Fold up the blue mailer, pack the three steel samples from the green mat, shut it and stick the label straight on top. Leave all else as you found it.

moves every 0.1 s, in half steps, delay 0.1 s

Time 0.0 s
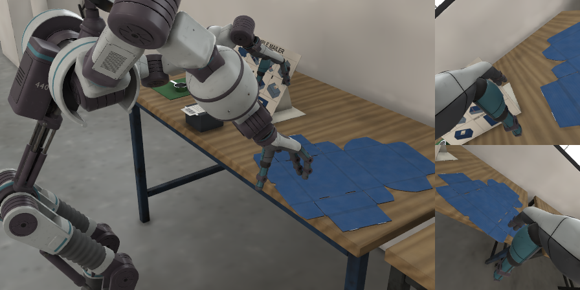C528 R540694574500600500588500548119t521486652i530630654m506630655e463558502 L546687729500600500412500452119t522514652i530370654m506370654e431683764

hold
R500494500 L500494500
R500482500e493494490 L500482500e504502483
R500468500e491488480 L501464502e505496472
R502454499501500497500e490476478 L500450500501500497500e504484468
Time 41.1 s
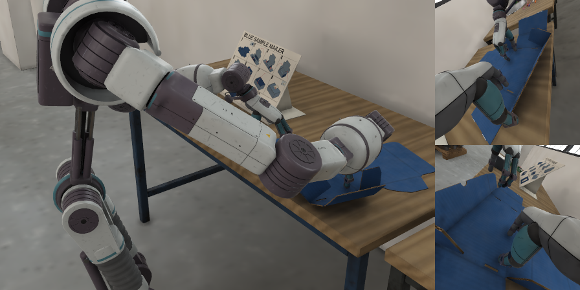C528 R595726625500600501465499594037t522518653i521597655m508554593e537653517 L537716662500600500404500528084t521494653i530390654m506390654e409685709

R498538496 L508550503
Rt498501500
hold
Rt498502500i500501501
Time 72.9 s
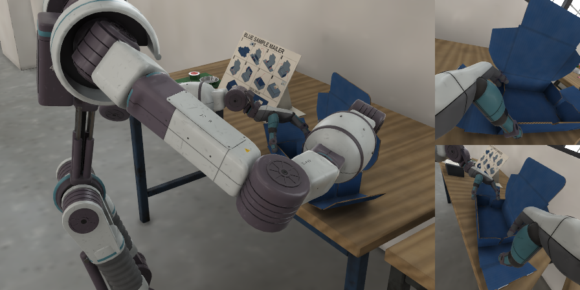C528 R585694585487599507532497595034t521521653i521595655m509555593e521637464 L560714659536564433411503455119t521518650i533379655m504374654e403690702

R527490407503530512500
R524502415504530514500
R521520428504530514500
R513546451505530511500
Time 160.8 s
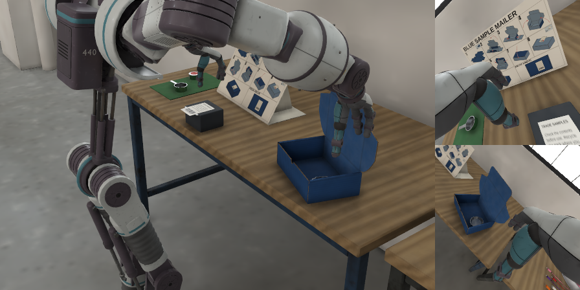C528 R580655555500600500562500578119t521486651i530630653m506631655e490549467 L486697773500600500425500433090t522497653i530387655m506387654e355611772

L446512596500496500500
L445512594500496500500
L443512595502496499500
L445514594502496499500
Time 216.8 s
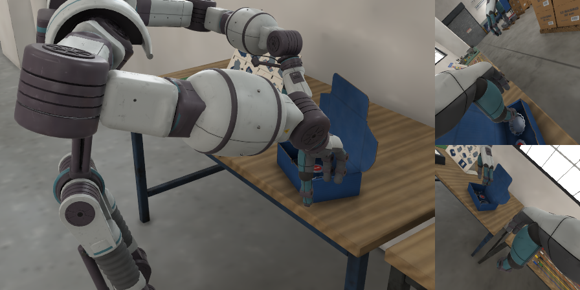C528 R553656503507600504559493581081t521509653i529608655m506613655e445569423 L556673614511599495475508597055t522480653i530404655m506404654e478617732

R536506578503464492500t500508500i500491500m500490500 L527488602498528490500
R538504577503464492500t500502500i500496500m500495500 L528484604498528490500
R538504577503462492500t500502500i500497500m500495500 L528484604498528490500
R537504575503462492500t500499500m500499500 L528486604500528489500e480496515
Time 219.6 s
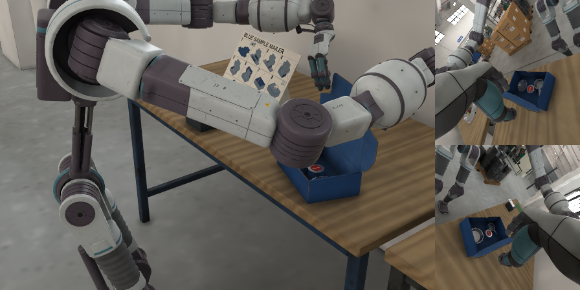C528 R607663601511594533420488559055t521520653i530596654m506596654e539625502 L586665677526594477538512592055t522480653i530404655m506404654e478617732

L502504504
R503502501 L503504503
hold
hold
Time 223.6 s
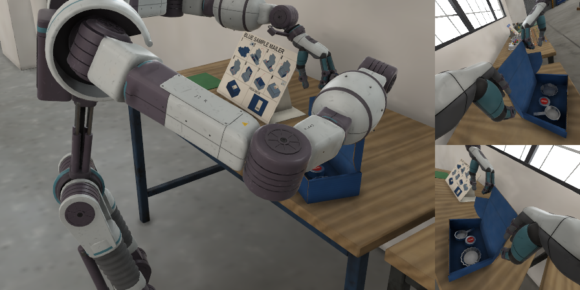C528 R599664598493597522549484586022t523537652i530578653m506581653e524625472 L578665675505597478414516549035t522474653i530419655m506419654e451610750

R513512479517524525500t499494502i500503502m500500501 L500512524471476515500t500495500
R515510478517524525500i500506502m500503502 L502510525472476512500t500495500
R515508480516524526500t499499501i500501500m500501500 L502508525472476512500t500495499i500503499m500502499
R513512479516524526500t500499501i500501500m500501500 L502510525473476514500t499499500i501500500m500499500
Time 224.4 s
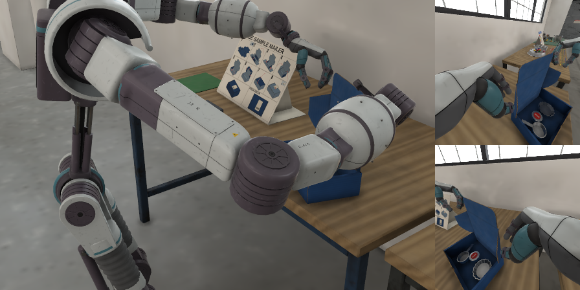C528 R604667590471581551580491560021t522538653i530578654m506579654e518629467 L578668684500581441401508511022t522463653i530421654m506421654e444616752

R511520486518524522500i500503501 L505522517471476508500
R510532493522524521500m500501500 L507530510470476506500
R509540500525524517500e477530492 L508540503470478502500t500501500
R507548506528524514500 L511548500469478498500
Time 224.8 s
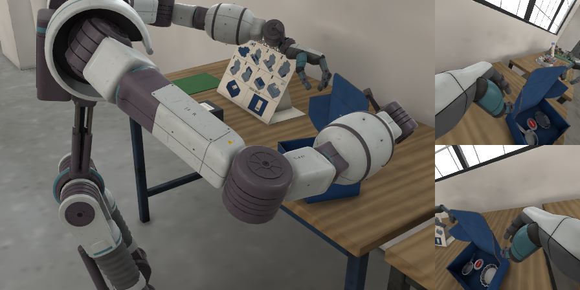C528 R606670588468567567590498544024t522536654i530581655m506580655e514634465 L579672687507567426400502492023t522463653i530420654m506420654e440620752

R508556508529524511500 L511556495468476496500
R507556512526522510500 L510556493472478495500
R504536509518514505500 L507536495482486495500
R500512504507506501500 L503514497493494499500
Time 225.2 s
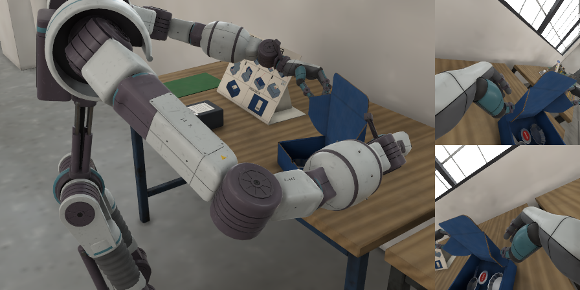C528 R609680590475550583596500529024t522536654i530581655m506581655e509644466 L582682686521550416403500476024t521464653i530420654m506420654e437633749

hold
L499502498500500500500
hold
hold
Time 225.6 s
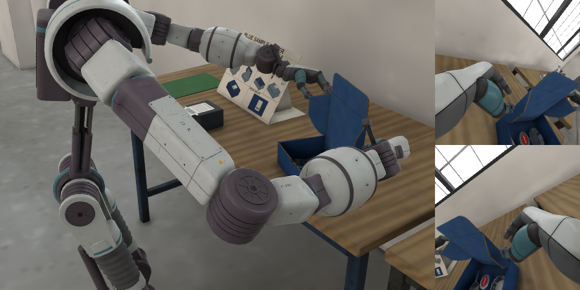C528 R609681591477547585596500526024t522536654i530581655m506581655e508646466 L583683685523547415404500474024t521464653i530420654m506420654e436635748

hold
hold
L497500499
L497498497
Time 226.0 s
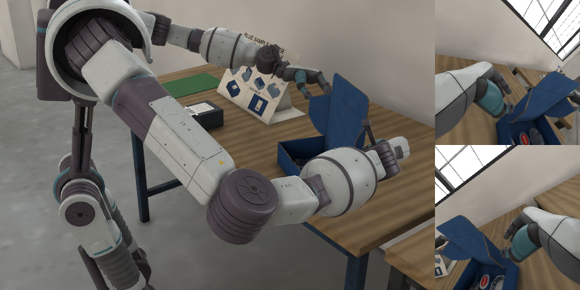C528 R609681591477547585596500526024t522536654i530581655m506581655e508646466 L583683686523547415404500474024t521464653i530420654m506420654e436635748

R499500498
hold
hold
hold
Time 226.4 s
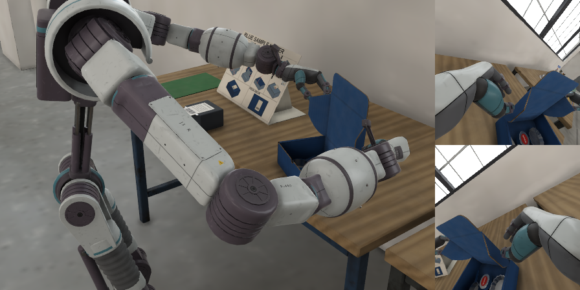C528 R608681591477547585596500526024t522536654i530581655m506581655e507646466 L582683685523547415404500474024t521464653i530420654m506420654e436635748

R494500522 L506502480
R488502542 L513502459
R485504555 L514504448e530488494
R486504552 L514504452
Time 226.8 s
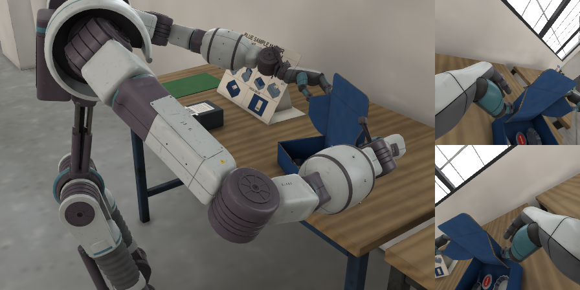C528 R607682596477547585596500526024t522536653i530581655m506581655e509646467 L584683680523547415403500474024t521464653i530420654m506420654e438635748

R486500552e520492515 L516502452
R485504550t500503500i500497500m500498500e522490515 L514504448t500500501m500501500
R487504549t500506500i500494500m500494500 L513504451t500496500i500504500m500504500
R489500550i500494500 L516500452
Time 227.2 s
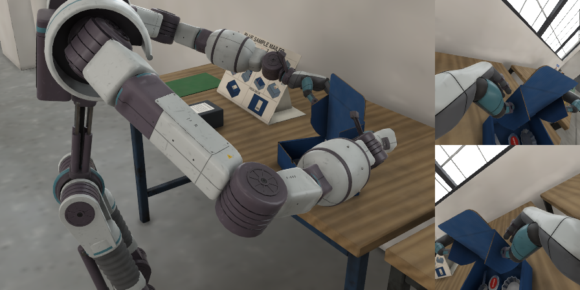C528 R604682607477547585596500526021t521537653i530579655m506579655e512645471 L587684670523547415403500474023t520463653i530420654m506420654e444633746

R491502550t501505500m500494500 L517502453t501495500i500504500m500504500
R492502547t502502499i500497499m500499499 L516502456t502502500i500504500m500504500
R496500532t503506498i500495498m500499499 L513500475t502499500i499500500m501500500
R501498517t502506498 L510500487t502494498i499502499m500501499
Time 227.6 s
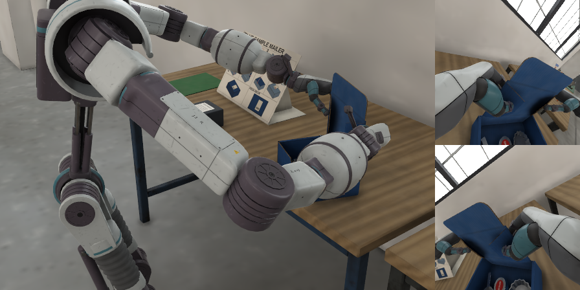C528 R602683616477547585596500526013t520541653i530575655m506575655e516644475 L590684661523547415403500474017t520462653i530425654m506425654e451630745

R503500507t502509498i500494498m500497499 L507500497t502487497i500505498m500501499
R504500505i500494498m500497499 L506500498t502487497i500507498m500503499
R504500505t502508498i500493498m500497499 L506498499t501493498
R506500504i500495499 L506500499t500499500i500502500m500501500
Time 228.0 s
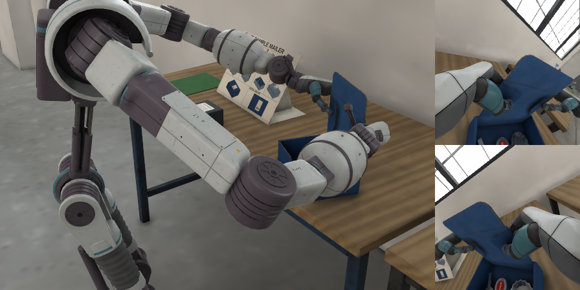C528 R603682618477547585596500526005t521546652i530571653m506572654e517645477 L592684660523547415404500474006t521454651i530428653m506426653e453629744

Rt501502499i500499500m501500500 L504500498t500501500i500501500
Rt501503499i500498500 Lt500498500
Rt501505499i500497499 Lt501497499i500503499m500501500
Rt501502500i500499500 Lt501495499i500504499m500502500
Lt501496499i500503499
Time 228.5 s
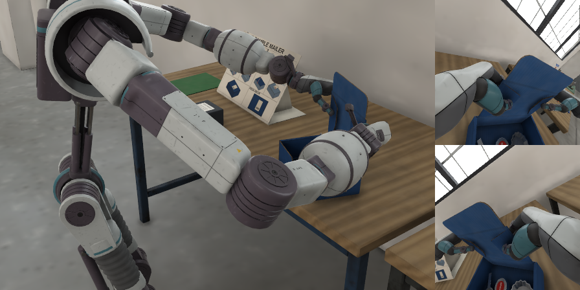C528 R604683618477547585596500526005t521546652i530571654m507572653e518645478 L592684660523547415404500474007t521454652i530428653m506427654e454629743

R497500499t500501500 L497500499t500499500i500501500m500500499
R495500498t500500499i500500499 L496500500t500501500i500499500m500499500
R492500497t500499500i500501500m500501500 L493500499t500501500m500498500
R495500493m500501500 L490500502t500501500i500498500
R498500481t501499500i500501500m500502500 L487500516t500501500m500498500
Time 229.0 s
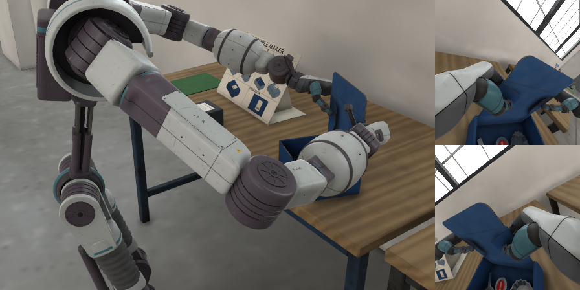C528 R603682618477547585596500526009t520544652i530573654m507573654e517645477 L592684660523547415404500474009t520456652i530427654m506426654e453629744

R503498466t501498500i500502500m500503500 L486500532t500503500i500497500m500497500
R506498449t501494500i500506500m500507500e482496473 L483498547t500504499i500497499m500496499
R511496441t501493500i500507500m499507500 L483496555i500497499
R516496436t501494500i500507500 L481494563m500498499e460510513
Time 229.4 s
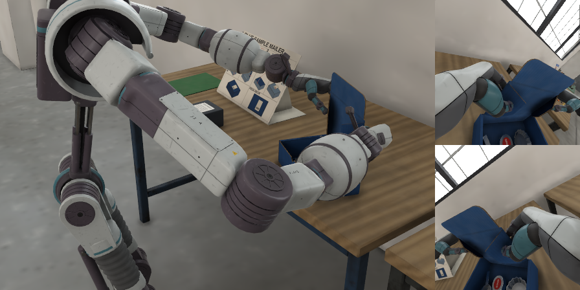C528 R603682611477547585596500526018t521539653i530577655m507578654e515644473 L589684666523547415403500474018t520461652i530422654m506421654e448631745

R519500437498496501500t500498500i500502500m500501500 L483490562503500501500t501503500i500497500m500498500e467496514
R523504447495488498500t500497500i500503500m500502500 L491474550510500502500t501504501i500496501m500497501e485458522
R523508457491482495500t500494500i500505500m500506500 L497456534518500505500t501504502i500497501e504420524
R522514471491478493500t500491500i500509500m500509500 L501444517525502507500t501503502e515398524
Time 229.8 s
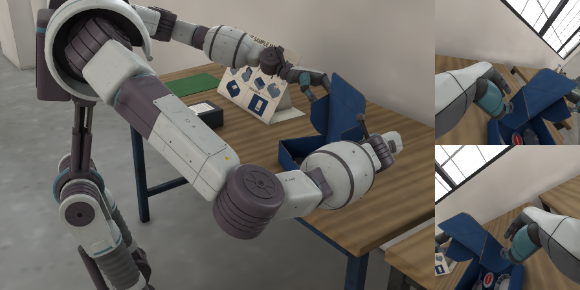C528 R607682598474549583596500530028t522534653i530583654m506582654e511645470 L585681678523550416404500474025t520464652i530419653m506418653e442629749

R522514480490476491500t500489500i500510500m500510500 L503438507527502508500e519404518
R520518487485474491500t500489500i500510500m500511500 L504438500530502509500e517424510
R524518485483470490500t500489500i500510500m500511500 L507432497533500510500t500501500e518436505
R526514484484468489500t500489500i500511500m500511500 L510422493536500508500
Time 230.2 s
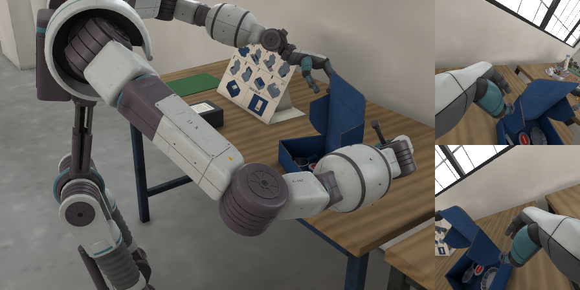C528 R611686593464557574589498546052t521522653i530594655m506595654e515647476 L586670681519565427403500475029t521467653i530417654m506417654e445611753

R524524485484468489500t500489500i500511500m500510500 L511430484539500509500
R523524488485468487500t500489500i500511500m500510500 L512436473538500507500
R520518491487466486500t500489500i500511500m500511500 L513438464540500507500
R515520494489466485500t500490500i500510500m500510500 L511448454540500507500
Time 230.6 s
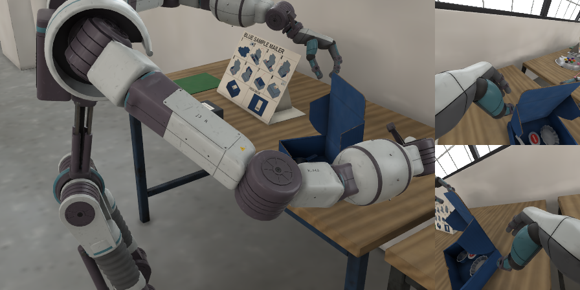C528 R615690589454567558576496565080t521508653i530609655m506608654e523646487 L588656679515583446403501474030t521467653i530417654m506417654e451599752

R513522499491468484500i500506500 L512454447539498505500e565452469
R510522502495468483500 L513460440537498504500e571452463
R506522504496468482500 L514466433537498504500e578454453
R505520507498468481500 L517472425535500505500
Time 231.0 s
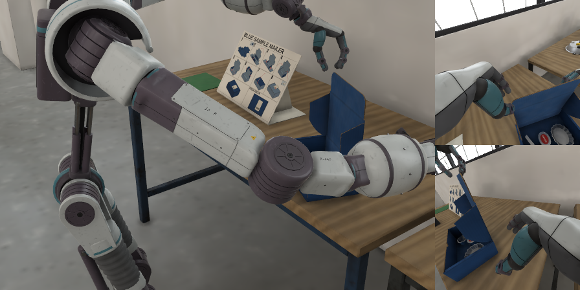C528 R618696588450576542557493582099t521498653i530618655m506618654e530644499 L590646670513595471404505474030t521467653i530417654m506417654e463590746

R502522510500468480500 L522484414532500504500
R499526513502468480500 L526498404528498503500e593474423
R499524513504468479500 L529508396525498502500e595478413
R499522513504468479500 L527506407520500500500e579482422
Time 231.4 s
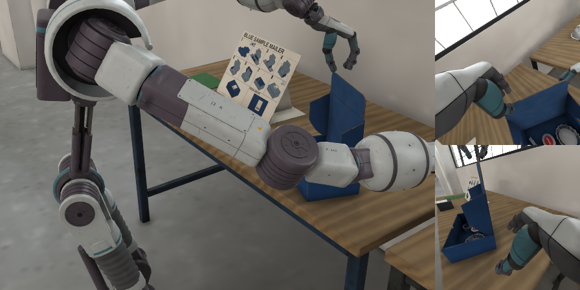C528 R618701589453583531535485592100t521498653i530618655m506618654e535643511 L594643653510599494404508474030t521467653i530417654m506417654e481583733

R497526512503466481500 L514508446511500500500
R496524515503466481500
R497516519504468479500
R495520518504468479500
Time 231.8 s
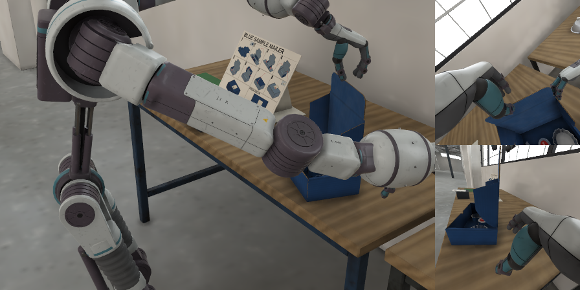C528 R618706591459588524509478597100t521498653i530618655m506618654e538641523 L598644641510599503404510475030t521467653i530417654m506417654e492581722

R495526513504468479500
R498522510504472483500
R502510504500484491500
hold
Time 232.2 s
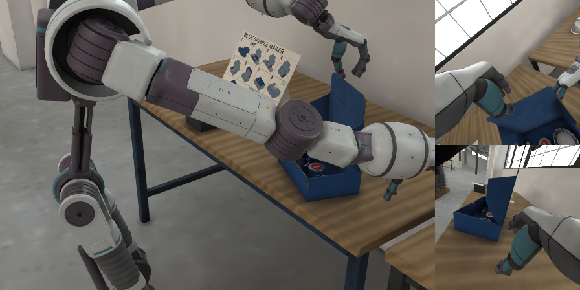C528 R618711594468593519484475596100t521498653i530618655m506618654e541638536 L598644642510599503404511475030t521467653i530417654m506417654e492581722

hold
hold
hold
R492506527 L496522502t500498500i500499501
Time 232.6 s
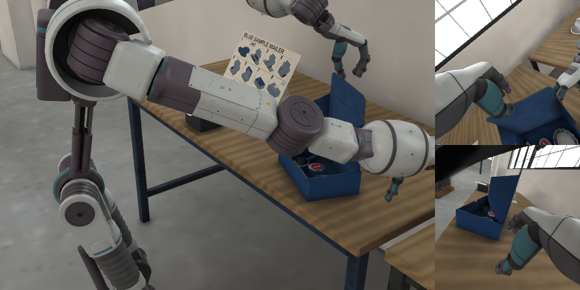C528 R618711594469593518482476595100t521498653i530618655m506618654e541637538 L598644642510599503404511475030t521467653i530417654m506417654e492581722

R483512555 L493542503499502498500t500497500i500503501m500503501
R478516570e492520508 L489554505501502497500t501494499i500502500m500501500
R479514568e493514509 L490544507501502497500t500499500
R479510568e491512515 L492526501t500497500i500504500m500503500
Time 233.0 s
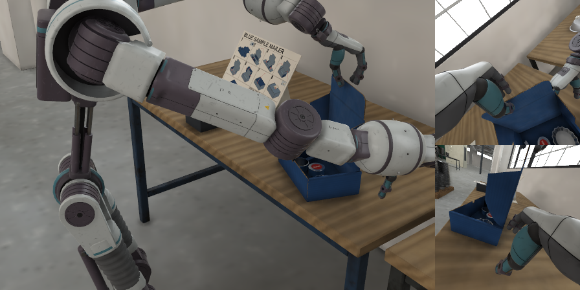C528 R615714603468593518482476595100t521498653i530618655m506618654e540640539 L596651642511599503404511476025t521464653i530419655m506419655e491585724

R479514566500502500500e491516519 Lt500497500i500505500m500504500
R478514564e490516522 Lt500496500i500505500m500505500
R479514566e491514526 Lt500496500i500506500m500505500
R479514568e493512529 Lt500496500i500505500m500505500
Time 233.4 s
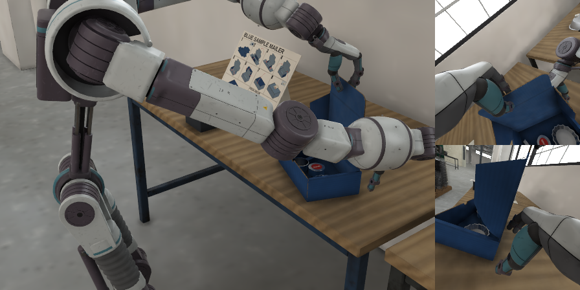C528 R611716617469593517483476596100t521498653i530618655m506618654e538643543 L595654642512599503404512476017t522461653i530424655m506422654e491586724

R479516566e491512530 Lt500496500i500506500m500505500
R479514568502502499500e492510532 L501500502t500496500i500506500m500505500
R481510561 L500498500501500497500t500496500i500506500m500505500
R486508539 L490502498504500485500t499496500i500506499m500505500
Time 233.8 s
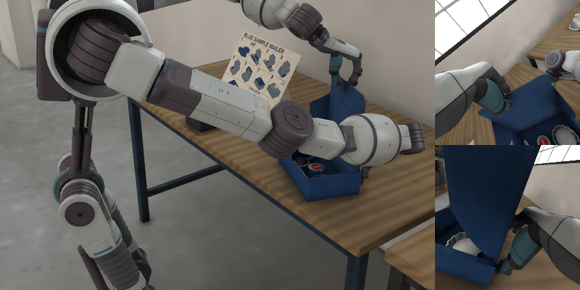C528 R606719632469593518483476596100t521498653i530618655m506618654e537645550 L596654643512599503404512476006t522456653i530430655m506429654e491586724

L481506495508500473500t499496500m500505500e485514515
L478506494507500466500t500496498i500504498m500501499e484520518
L478506494508500464500t501487496i499509497m500503498e485528515
R500502500 L479512496508500464500t503479491i499514494m500505496e488536512
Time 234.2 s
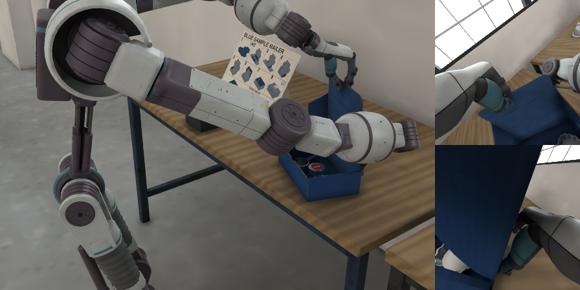C528 R604720637469593518484476596100t521498653i530618655m506618654e536645553 L593654642528596507407528477000t521454654i530434655m506433655e488589726

L481508495508500464500t503478491i499516493m501507496
L479512496508500464500i499517493
L476516495508500464500t503479492
L476520495510500463500e497546499
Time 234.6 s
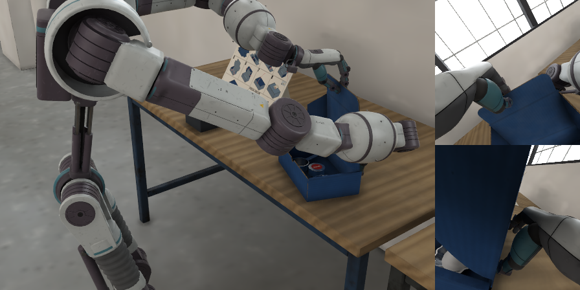C528 R604720637469593518484476596100t521498653i530618655m506618654e536645553 L590655641551585512417552480000t521451652i529434655m506433654e486596728

L476524495511498465500i501518493m500508497e502544495
L479530496509498466500e502550490
L481536497508500464500e502556488
L483542496508500464500e504558485
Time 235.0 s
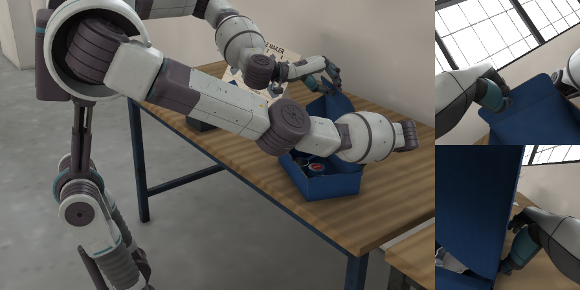C528 R604720637469593518484476596100t521498653i530618655m506618654e536646553 L585657640571568517434573483000t521451652i530433655m506432654e485605728

L485548496511500465500e506560480
L490552498511498465500e509560474
L493552499509498466500e509560470
L495556498509500466500
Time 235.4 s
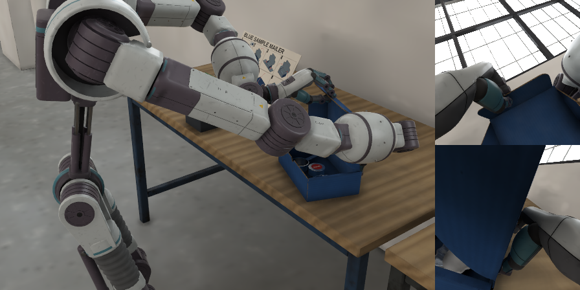C528 R604720637469593518484476596100t521498653i530618655m506618654e536646553 L582663639586547521455589489000t522450652i530433655m506432654e486617724

L496556500508500468500t502484494i499513495m500505497e500568470
L496548500505500482500t501494498i500504498m500502499e496554480
L495538498t500499499i500499500m500499500
L496530500500500504500t500499499
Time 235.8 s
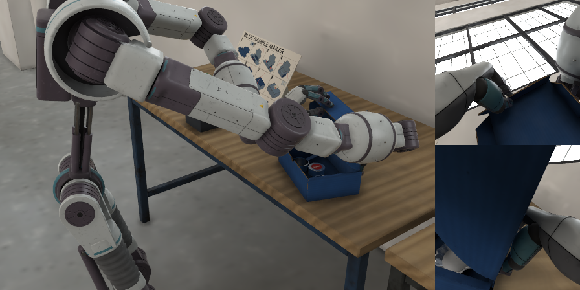C528 R604720637469593518484476596100t521498653i530618655m506618654e536646553 L580672639594526522475596493000t522453653i530433655m506432654e487629719

L496530500499500507500i500501500m501500500
L500532500t500498499i500501499m500501499
L504536500t500499499i500500499m500501499e502514490
L509538500t500503499i499496498m500499498e504514489
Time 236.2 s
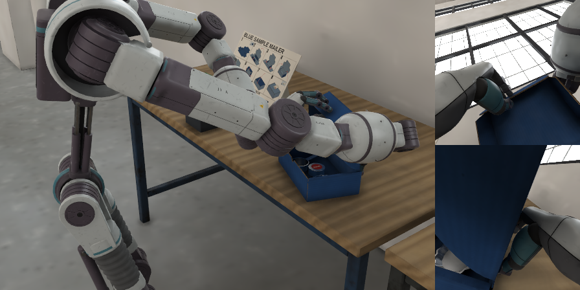C528 R604720637469593518484476596100t521498653i530618655m506618654e536646553 L579677639593528523473596493009t522456653i531427657m506425656e486632718

L507532501t500500499i499499497m500504497e501512493
L493504499498500505500t500503500i499497498m500504497e495500504
L479470496499500507500t500507500i500495499m500500497e481496521
L472444495496500515500t500510501i500492501m500495498e467490539
